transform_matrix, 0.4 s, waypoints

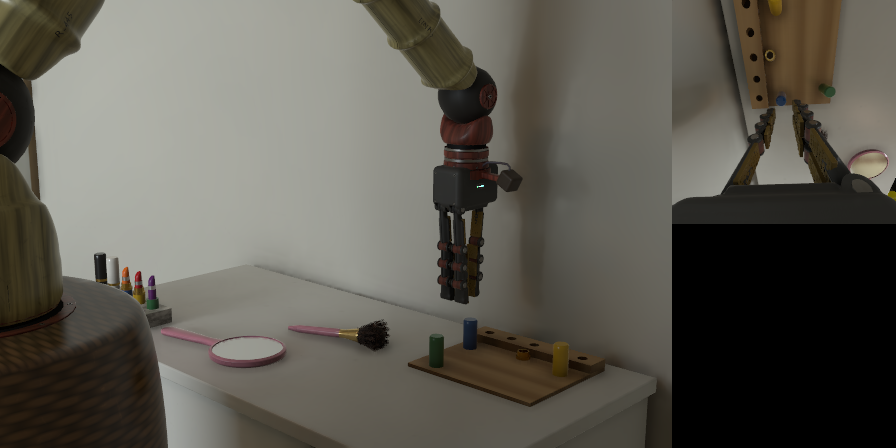R 738 -33 102, 0 0 -100, -100 0 0, 28. Base. Camera -308 -874 477, 67 71 -21, 73 -69 -1
matrix: 0.002 -1.000 0.004 0.738 -1.000 -0.002 0.003 -0.033 -0.003 -0.004 -1.000 0.102; gripper: 0.028
base: 0.000 0.000 0.000

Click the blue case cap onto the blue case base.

matrix: 0.004 -1.000 0.013 0.743 -1.000 -0.004 -0.007 -0.043 0.007 -0.013 -1.000 0.080
base: 0.000 0.001 0.001
